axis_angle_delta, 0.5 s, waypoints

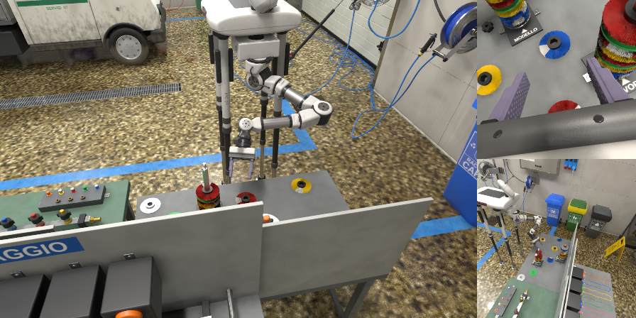R 684 -196 203, 74 -27 -62, -34 -94 0, 72. Base. Camera 1588 -380 1079, -75 15 -65, 21 98 -2

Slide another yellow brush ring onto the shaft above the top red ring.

position: -2.2 16.8 -6.8; rotation: 0.01 0.00 1.00 33.2
base: 0.0 0.0 0.0
